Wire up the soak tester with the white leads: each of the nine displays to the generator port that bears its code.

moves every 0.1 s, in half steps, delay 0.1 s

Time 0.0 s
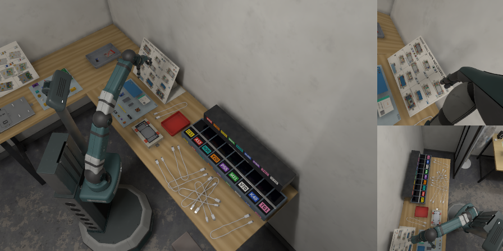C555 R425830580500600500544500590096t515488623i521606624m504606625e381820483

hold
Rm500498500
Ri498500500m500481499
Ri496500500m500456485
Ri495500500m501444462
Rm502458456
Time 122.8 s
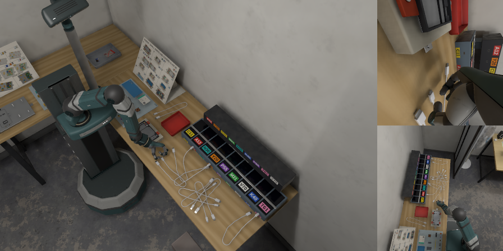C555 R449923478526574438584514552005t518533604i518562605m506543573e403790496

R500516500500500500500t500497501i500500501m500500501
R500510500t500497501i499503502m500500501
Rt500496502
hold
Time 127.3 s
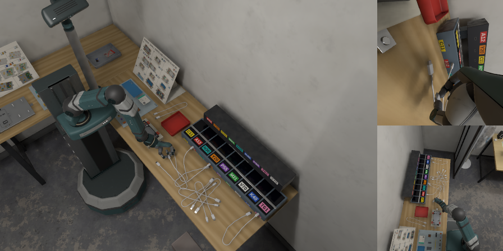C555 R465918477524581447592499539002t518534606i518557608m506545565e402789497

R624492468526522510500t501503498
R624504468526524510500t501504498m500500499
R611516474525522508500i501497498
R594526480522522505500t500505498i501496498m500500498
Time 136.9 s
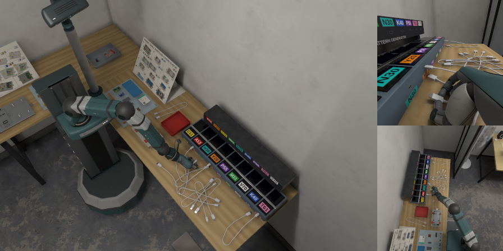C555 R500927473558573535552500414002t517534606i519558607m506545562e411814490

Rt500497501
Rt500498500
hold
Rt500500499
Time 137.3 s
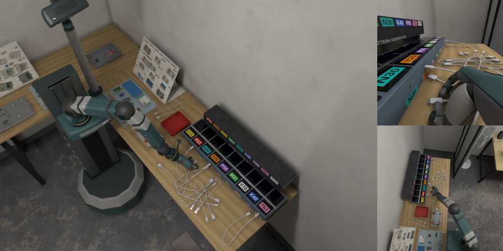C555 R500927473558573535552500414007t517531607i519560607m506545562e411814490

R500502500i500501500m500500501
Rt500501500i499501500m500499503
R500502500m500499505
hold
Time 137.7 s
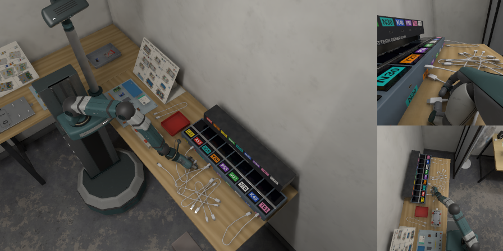C555 R500927473558573535552500414006t518532606i518561607m506545564e411814490

hold
hold
Rt499504500i500497501m500499507
Rt500505500i501496501
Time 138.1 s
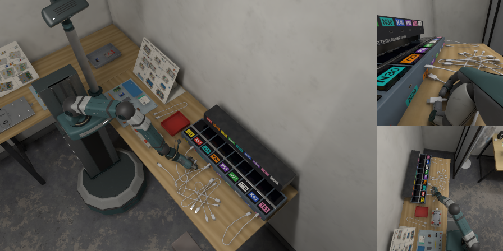C555 R500927473558573535552500414005t518532606i518561607m506544567e411814490

Ri501496500
Rt500501499i500498499
Rt500505497i500495497m500501498
Rt500508495i501492495m500500497
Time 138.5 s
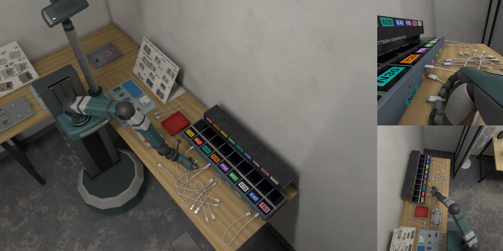C555 R500927473558573535551500414002t518534606i518559608m506543574e411814490

Rt501508496m500500497
R500500500m500500497
R500496500m500500497
R500488500i501493497m500500497
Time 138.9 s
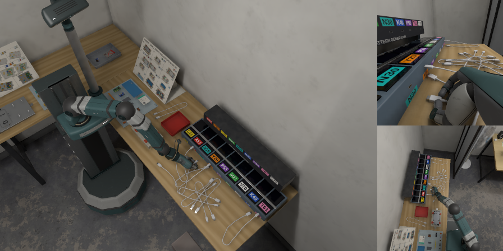C555 R500927473558573535552500414001t518535606i518559607m506544570e411814490

R500480500t500504498i501495498m500500497
R500478500t500503499i501496499m500500497
R500484500m500500497
R500492500t500503498
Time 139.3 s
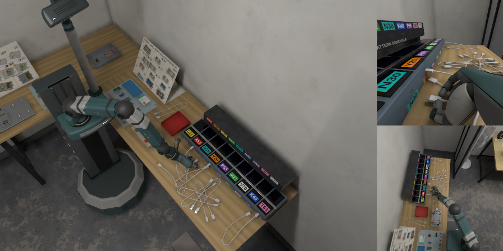C555 R500924473558573535551500414001t518535606i519559608m506544566e410811491

Rm500501498
hold
R500498500
hold
hold
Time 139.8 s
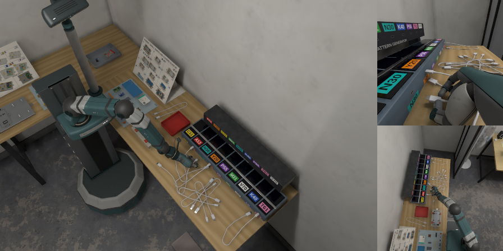C555 R500923473558573535552500414002t518534606i519558608m506544564e410810491

R505492503t500504498i500496498
R509484508500498500500t501507497i501494497
R516482513
R518488516500496500500i501493497
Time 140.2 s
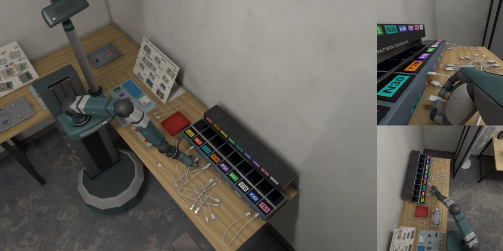C555 R502921474558573536552500415002t518535606i518558608m506544564e410809491

R517494514t500508496i501493496m500501499
R510500510
R507502505
hold
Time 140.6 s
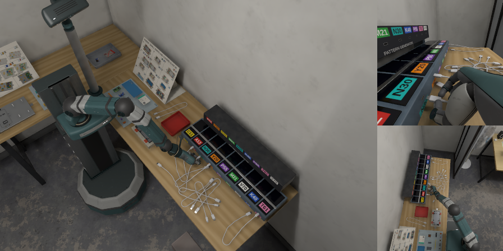C555 R505920477558573537554500416002t518535606i518558608m506545563e410810493

hold
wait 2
R501498502498498501500t501509496i502492496
R503498503497496503500
R505498503497496505500i502492495
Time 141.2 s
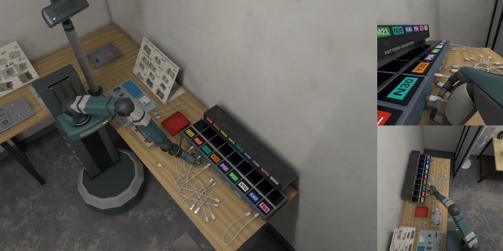C555 R505920477557574537554500416002t518535606i519558608m506545563e411810493

R505498503497496505500
R505498503i501491495
R505498503
R504500502
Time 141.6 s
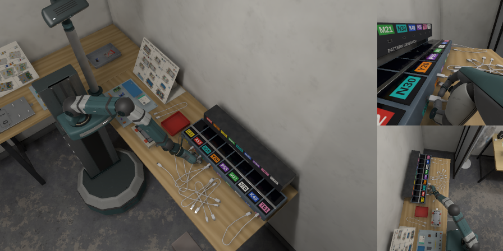C555 R506920478554576537556500417002t518535607i519558608m506545563e411810493

Rt501510495
R501500502t502512494i502489494
R500496503500500500500t502514492i502487492
R503498503t502515491i501485491
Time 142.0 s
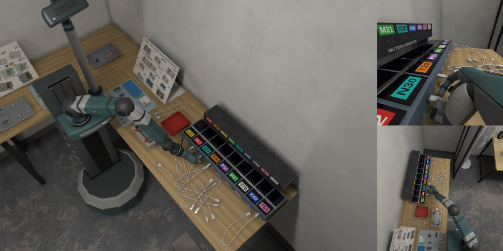C555 R506920478554576537556500417001t518536606i521558608m506545563e411810494

R504500502t503517490i501484489
R503502500t503514492i502487492
hold
Rt503515491i501485490
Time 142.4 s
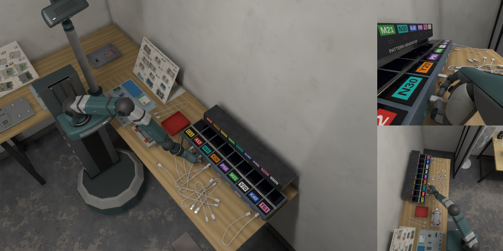C555 R506920478554576537556500417001t517536606i523558608m506545563e411810494

Rt504516490i498484489
Rt505518489i498483488
Rt505517490i501483488
Rt504513493i502487492m500500499
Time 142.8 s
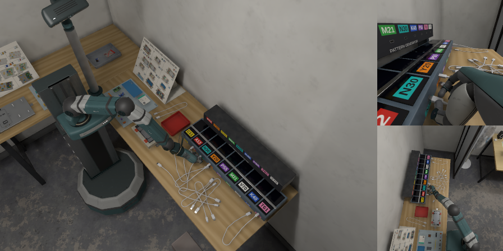C555 R507920479554576537557500418001t517535607i518558608m506545563e411810494

Rt502511494i502491494
Rt502509495i500492495
Rt502511494i498490494
Rt502509495i500492495
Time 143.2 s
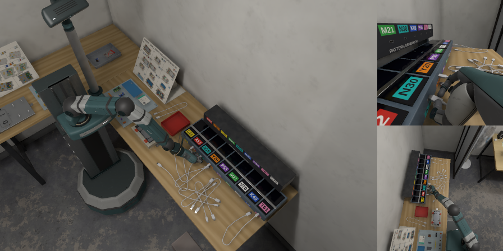C555 R507920478554576537557500418002t519535607i519558608m506545562e411810494

Ri501492496m500500501
hold
hold
R496500498
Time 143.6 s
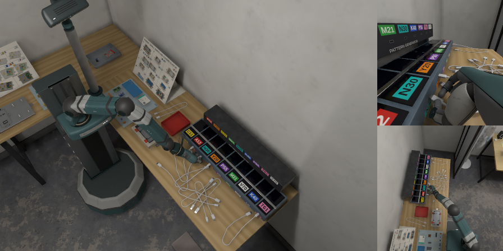C555 R507920478554576537557500418002t519535607i518558608m506545563e411810494

R495500497
R493498495
R495498497
R495498497
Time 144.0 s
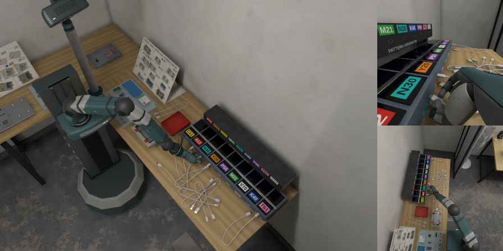C555 R506919478554576537556500417002t519535607i518558608m506545563e411809494

R496500498
hold
hold
R501498502495496504500
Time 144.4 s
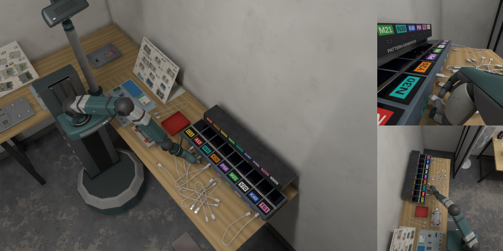C555 R505919477554576537556500417002t519535607i518558608m506545563e410809493

R503496503492492509500
R505494503489488514500
R507494505488486517500
R504494505490486516500
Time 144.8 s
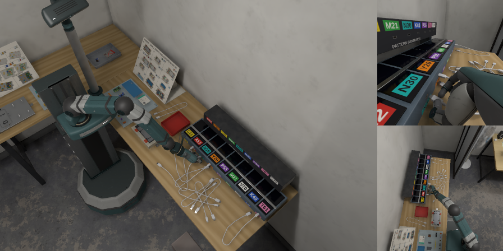C555 R506919478546582535561499421002t519535607i518558608m506545563e410808494

R504494505490488513500
R503498503494492508500
R505500503
R504502502
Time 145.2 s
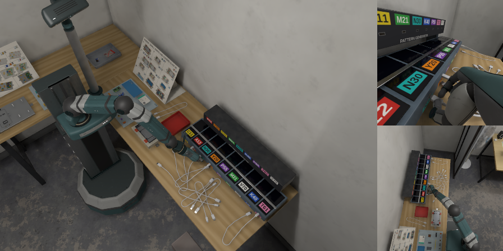C555 R506919479537587534567500426002t519535607i518558608m506545563e410807494

R503502500
R501500502t500511493i502490494
R501496504500500500500t500513492i502489493
R503496503t501515491i503487492
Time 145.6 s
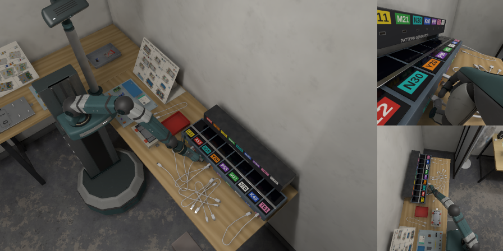C555 R506919479537587534567500426002t519535607i518558608m506545563e410808494

R504500502t501517490i503485491
Rt502518488i504484489
Rt502519488i504483489
hold
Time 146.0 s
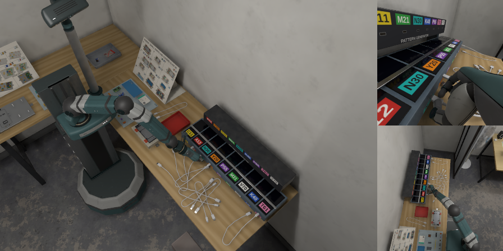C555 R506919479537587534567501426002t519535607i518558608m506545563e410808495

hold
R504500502504502502500
R507500502505504503500
R510500502505504503500
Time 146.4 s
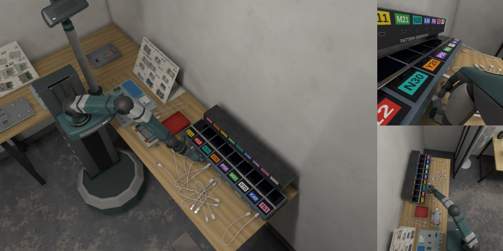C555 R506919479536587535566502425002t519535607i518558608m506545563e410808495

R511500504504504502500
hold
hold
R505500503500500500500
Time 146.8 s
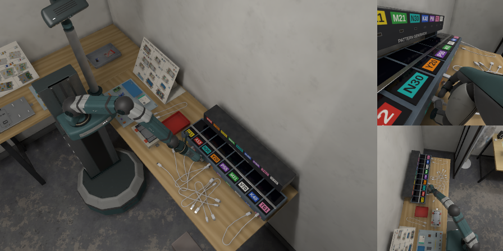C555 R507919479536586536565505424002t517535607i518558608m506545563e410808495

hold
hold
R501500502
hold
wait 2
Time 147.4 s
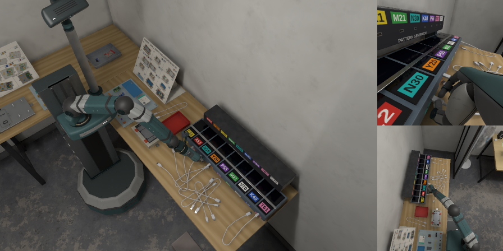C555 R507919479536586536565505424002t518535607i518558608m506545563e410808495

R500500500
hold
hold
hold
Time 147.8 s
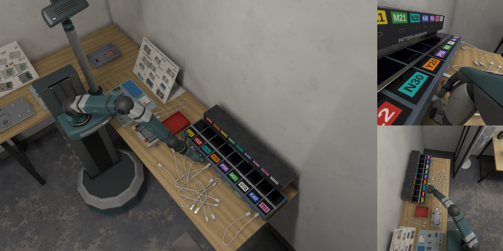C555 R507919479535586536565505424002t518535607i518558608m506545563e410808495

hold
R500500500
hold
hold
hold
